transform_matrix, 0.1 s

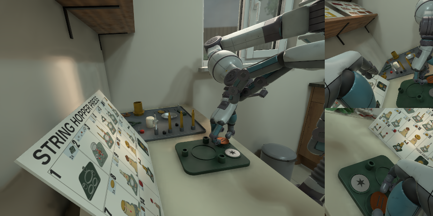R 507 -72 26, 0 0 -100, 86 52 0, 25, tips 24 27 134, 25 88 136, 9 56 78. L 536 192 234, 26 -36 -90, -51 73 -45, 119, tips 21 14 152, 30 -130 154, 6 -130 154. Base. Camera 742 435 344, -1 -95 -30, -100 4 -7
right matrix: -0.517 0.856 -0.001 0.507 0.856 0.517 0.001 -0.072 0.001 -0.001 -1.000 0.026; gripper: 0.025; thumb: 0.024 0.027 0.134; index: 0.025 0.088 0.136; middle: 0.009 0.056 0.078
left matrix: -0.818 -0.513 0.259 0.536 -0.575 0.734 -0.363 0.192 -0.004 -0.445 -0.895 0.234; gripper: 0.119; thumb: 0.021 0.014 0.152; index: 0.030 -0.130 0.154; middle: 0.006 -0.130 0.154
base: 0.000 0.000 0.000

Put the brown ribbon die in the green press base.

right matrix: -0.509 0.861 -0.002 0.507 0.861 0.509 0.001 -0.072 0.001 -0.001 -1.000 0.026; gripper: 0.010; thumb: 0.025 0.037 0.130; index: 0.027 0.078 0.132
left matrix: -0.818 -0.513 0.258 0.536 -0.575 0.733 -0.363 0.192 -0.003 -0.446 -0.895 0.234; thumb: 0.021 0.013 0.152
